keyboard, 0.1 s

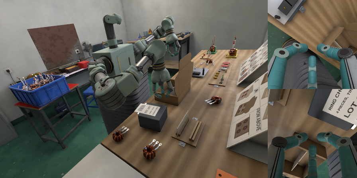R 101 357 585, 8 100 4, -78 4 62, 24, tips 0 -20 147, 17 10 146, -17 10 146. L 283 260 1001, 13 94 -30, 54 -33 -78, 24, tips 0 20 147, 17 -10 147, -18 -10 147. Base. Camera 472, -7 46 89, 99 16 0

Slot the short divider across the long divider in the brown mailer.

R> d14 f1 s20 k1 j1
